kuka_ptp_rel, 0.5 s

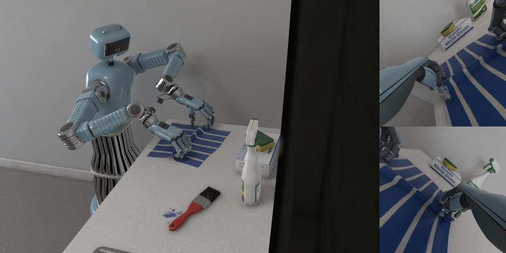R joints 29 82 1 109 62 -67 34, 598 -386 15, 1 0 -100, 100 -8 1, 0, tips 16 79 124, 24 93 126, 7 92 127, -11 90 122, -28 93 106. L joints 119 24 -87 88 59 -76 93, 615 -163 24, 1 0 -100, -100 8 -1, 60, tips 16 -51 128, 25 -127 127, 6 -127 127, -11 -128 122, -27 -131 106. Torso joints 253. Camera 1051 -1419 758, -32 81 -49, 94 32 -8

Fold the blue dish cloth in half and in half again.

L: PTP_REL {A1 -0.69, A2 -0.30, A3 -0.33, A4 0.07, A5 -0.81, A6 0.19, A7 0.53}
L: GRIP(60.3)
